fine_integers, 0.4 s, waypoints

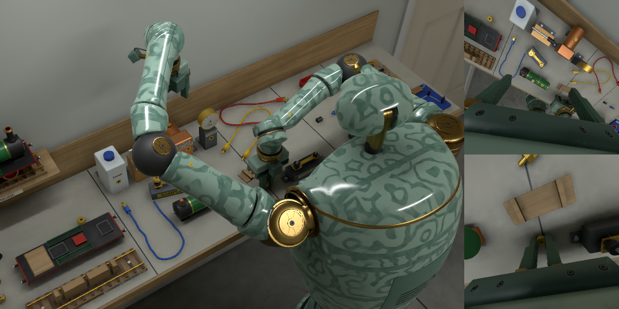R 363 63 18, 0 0 -100, 3 -100 0, 16. L 505 284 317, 0 0 -100, 35 -94 0, 110. Base. Camera -502 758 1380, 55 -37 -75, -53 -85 2
36297,6304,1849,31389,507,-34,1587,50530,28374,31735,-30901,-5661,0,11000,0,0,0

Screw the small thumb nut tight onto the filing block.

36350,6216,4041,31390,504,-32,0,50532,28368,31733,-30899,-5662,1,11000,5,-4,-3
